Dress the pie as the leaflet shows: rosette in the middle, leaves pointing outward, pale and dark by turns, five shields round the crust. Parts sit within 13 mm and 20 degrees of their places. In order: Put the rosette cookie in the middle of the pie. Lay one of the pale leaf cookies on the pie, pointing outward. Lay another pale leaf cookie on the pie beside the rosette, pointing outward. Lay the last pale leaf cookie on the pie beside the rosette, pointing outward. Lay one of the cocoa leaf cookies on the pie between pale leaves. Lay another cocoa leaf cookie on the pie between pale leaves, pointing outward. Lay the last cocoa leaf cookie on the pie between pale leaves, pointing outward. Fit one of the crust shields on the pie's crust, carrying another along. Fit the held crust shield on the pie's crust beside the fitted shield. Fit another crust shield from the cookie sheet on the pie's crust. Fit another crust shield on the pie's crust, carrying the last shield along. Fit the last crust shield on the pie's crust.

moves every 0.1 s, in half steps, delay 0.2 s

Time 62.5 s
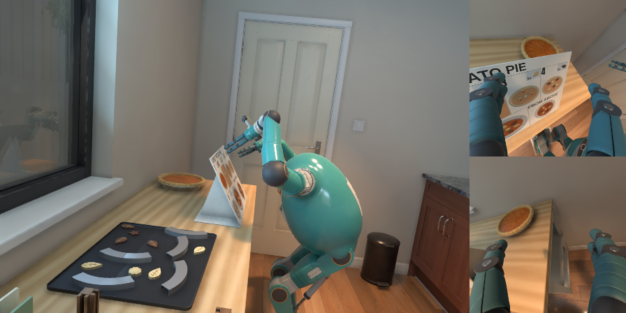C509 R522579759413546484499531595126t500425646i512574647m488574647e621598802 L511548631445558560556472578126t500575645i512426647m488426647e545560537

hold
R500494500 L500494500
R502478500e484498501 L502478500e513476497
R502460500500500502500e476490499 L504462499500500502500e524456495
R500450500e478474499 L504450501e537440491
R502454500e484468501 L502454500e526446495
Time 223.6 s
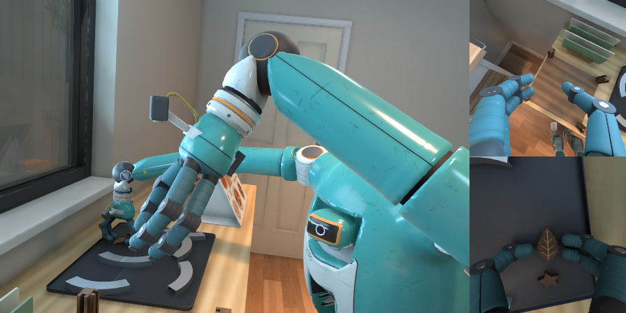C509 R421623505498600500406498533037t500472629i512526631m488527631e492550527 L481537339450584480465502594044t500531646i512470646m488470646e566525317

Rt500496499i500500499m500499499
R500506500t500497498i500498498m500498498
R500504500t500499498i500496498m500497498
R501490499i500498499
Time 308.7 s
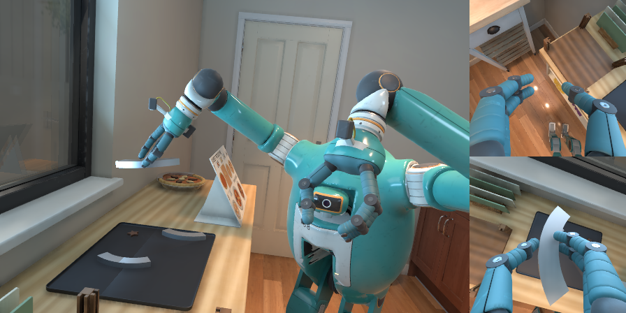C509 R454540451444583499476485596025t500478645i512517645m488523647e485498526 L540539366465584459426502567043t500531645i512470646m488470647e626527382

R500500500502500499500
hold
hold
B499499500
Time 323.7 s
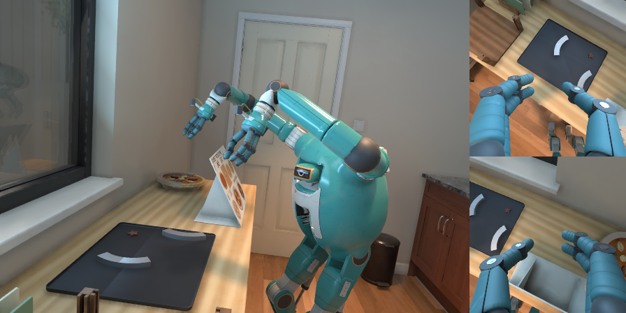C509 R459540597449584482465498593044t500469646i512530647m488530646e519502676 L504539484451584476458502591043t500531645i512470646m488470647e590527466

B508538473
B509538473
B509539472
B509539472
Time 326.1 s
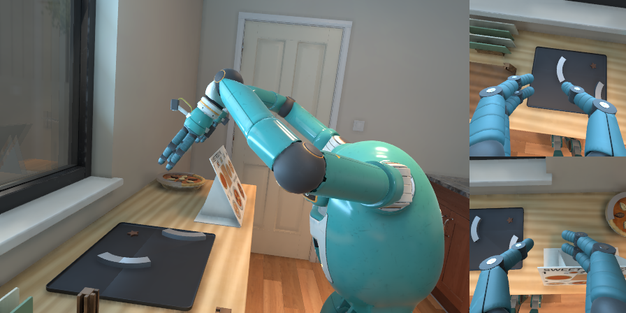C509 R472540573446584505507498600044t500469646i512530647m488530646e561502618 L466539452446584499500502600043t500531645i512470646m488470647e535527399

B502510493
B501508495
B501505497
B501502498
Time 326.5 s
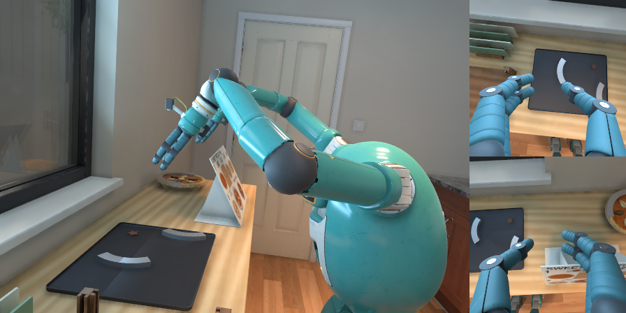C509 R473540572446584507510498599044t500469646i512530647m488530646e562501614 L462539451446584500503502600043t500531645i512470646m488470647e530527396

hold
hold
hold
hold
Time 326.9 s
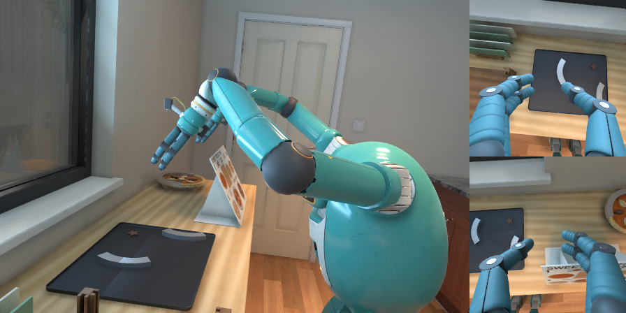C509 R473540572446584507511498599044t500469646i512530647m488530646e563501613 L462539451445584501504502600043t500531645i512470646m488470647e529527395

L472510517498502501500
L443524535498506501500
L434542545496508501500
L437556541495506503500
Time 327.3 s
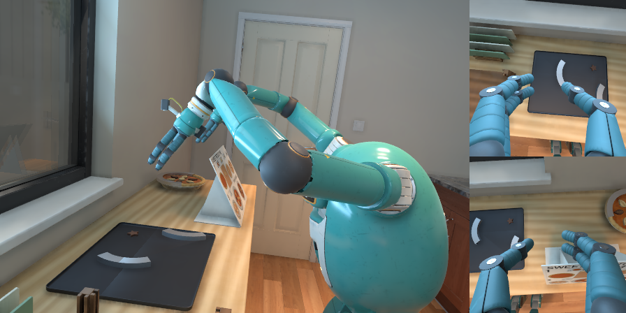C509 R473540571446584507511498599044t500469646i512530647m488530646e563501613 L458541453445584500505503600043t500531645i512470646m488470647e528527397

L443568535495506503500
L451576529497508503500
L459584525497508503500
L466588521495508503500
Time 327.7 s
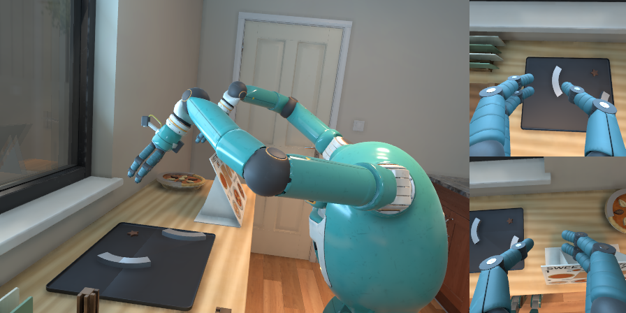C509 R473540572446584507511498599044t500469646i512530647m488530646e563502613 L444554462445583500510507599043t500531645i512470646m488470647e522532407

L473590519495508503500
L478592516497508503500
L482594511497506503500
L485594508495506503500
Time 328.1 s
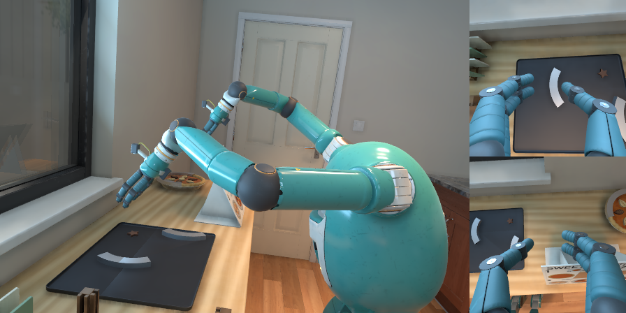C509 R473540572446584507511498599044t500469646i512530647m488530646e563501613 L437573466443582501516510598043t500531645i512470646m488470647e519541411

L490596505495508503500
L494592505495508503500
L497580503498506501500
L499562502498504501500
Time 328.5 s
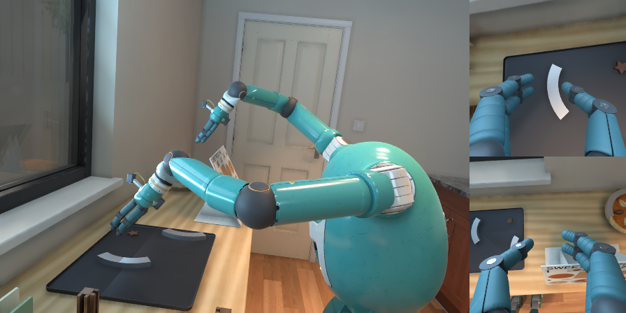C509 R473540572446584507511498599044t500469646i512530647m488530646e563501613 L434595468442581501521514597043t500531645i512470646m488470647e519551413

L500536500
hold
hold
hold
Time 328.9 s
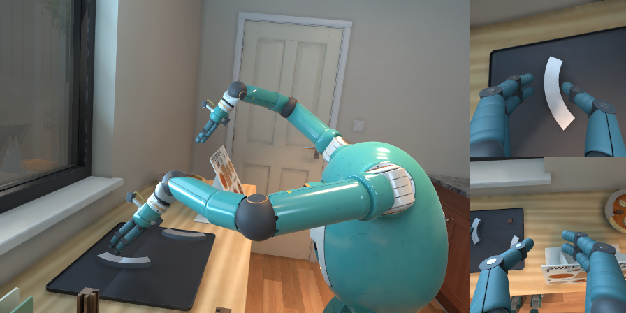C509 R473540572446584507511498599044t500469646i512530647m488530646e563502613 L434606468441581501524516596043t500531645i512470646m488470647e520558414

L501514504
L500528508
L500536506
L501534502
L500528500
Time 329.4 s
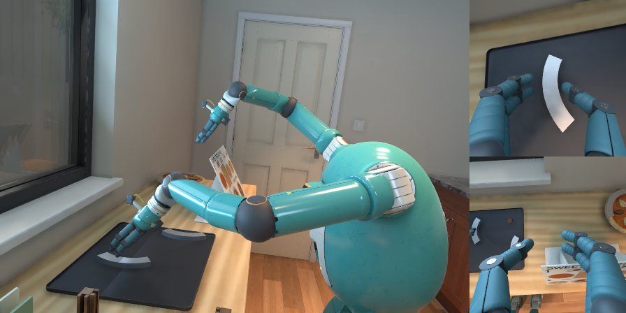C509 R473540572446584507511498599044t500469646i512530647m488530646e563502613 L434609469441581501524516596043t500531645i512470646m488470647e520559415

L500520500
L500512500
hold
hold
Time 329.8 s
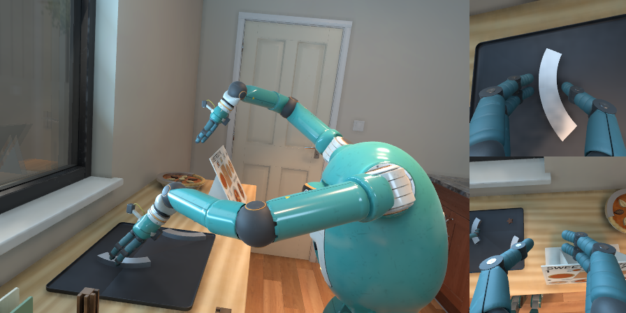C509 R473540572446584507511498599044t500469646i512530647m488530646e563501613 L434615469441581501524516596043t500531645i512470646m488470647e521562416

hold
L502504501
L502508501
L500508500
L498506499
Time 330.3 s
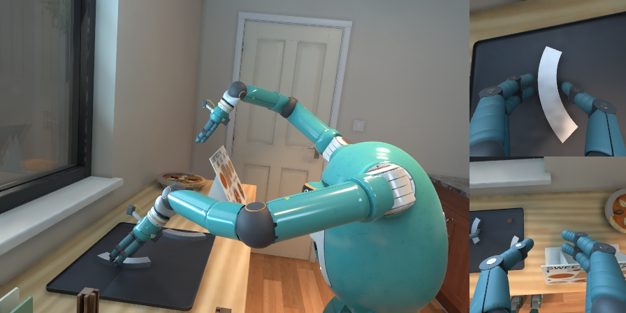C509 R473540572446584507511498599044t500469646i512530647m488530646e563501613 L434616469441581501524516596043t500531645i512470646m488470647e521562416

L500506500
L500500500
Lt500501501
hold
hold
